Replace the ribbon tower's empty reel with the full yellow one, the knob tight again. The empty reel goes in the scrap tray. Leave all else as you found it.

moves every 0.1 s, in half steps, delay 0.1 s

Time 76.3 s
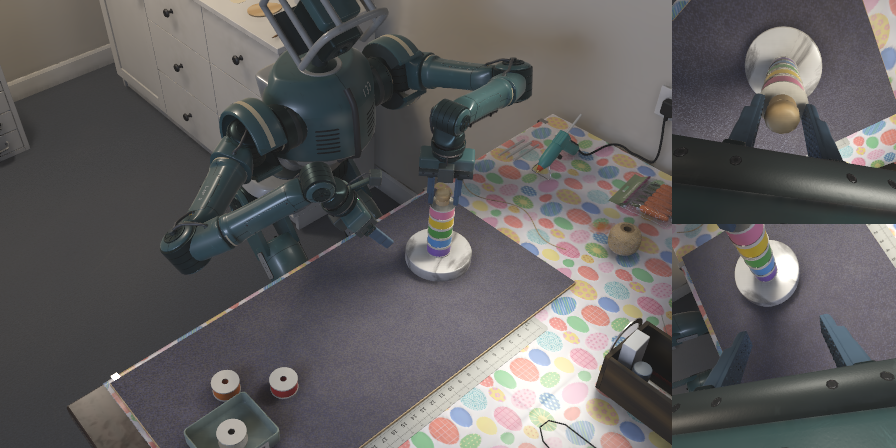C543 R516782548554581524541500409075e420773529 L549783571500600500599500490042e593746631

L500498500502396501500
L500500500502394501500
L500500500500394500500e498480506
L498500499500394500500
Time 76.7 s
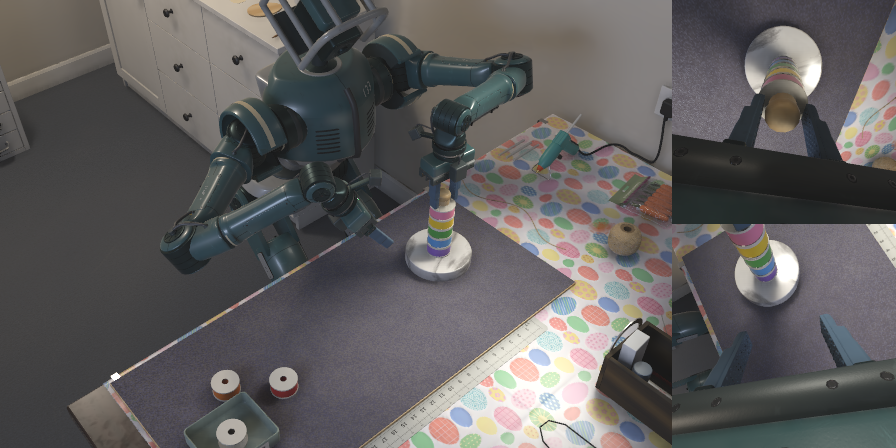C543 R516782548554581524541500409075e420772529 L549783571500600501578500562042e593742632

L498498499500392500500
L500500500502394501500
L499500502502394501500
L500500500500396500500e494476508
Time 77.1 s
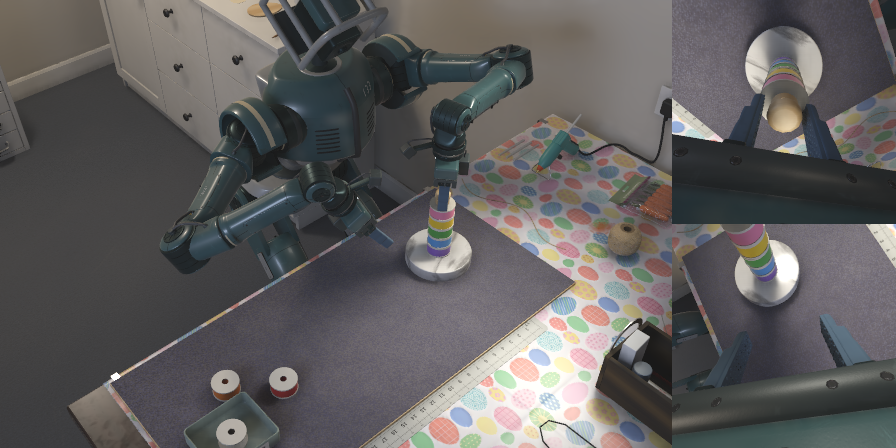C543 R516782548554581524541500409075e420772529 L549783571499600500508500600042e592739634

L500500500500394500500
L500498500502392501500
L500498500502394501500
L498500499501394498500
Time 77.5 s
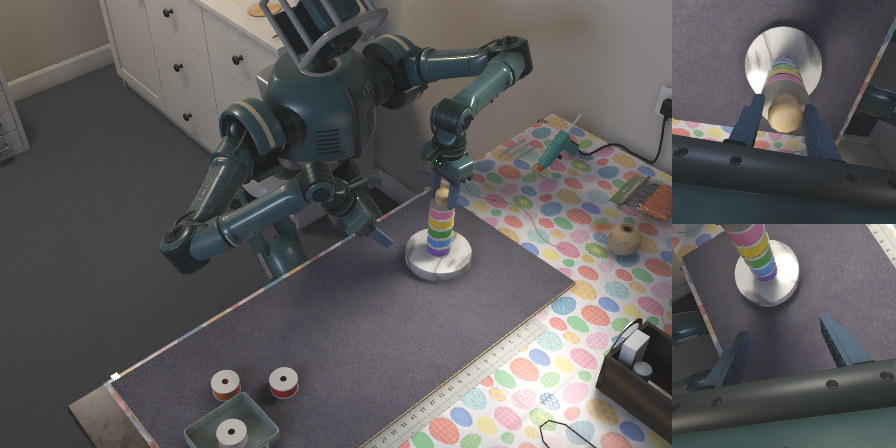C543 R516782548554581524540500409075e420773529 L549782571499600500434500575042e591734635

L497500500501394498500e491474505
L500500500502396501500
L500500500502396501500
L501500498500394500500
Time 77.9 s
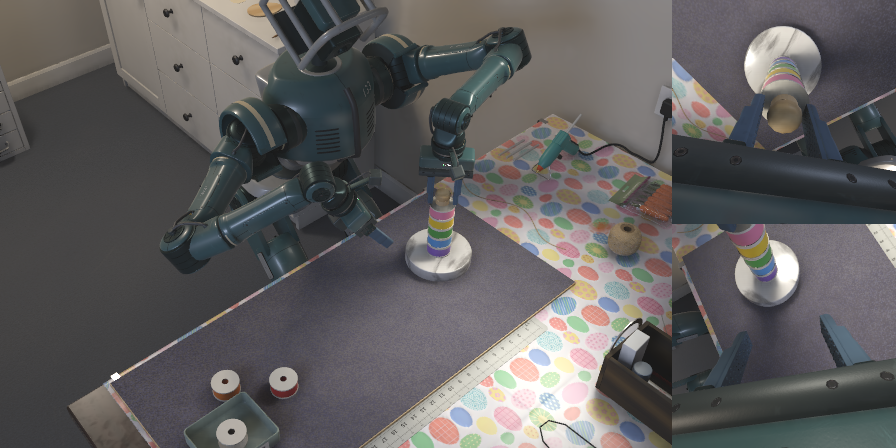C543 R516782548554581524541500409075e420772529 L549783571500600500400500504042e589729636

L500498500500392500500e485470509
L500500500502392501500
L500500500502396501500
L500500500502398501500
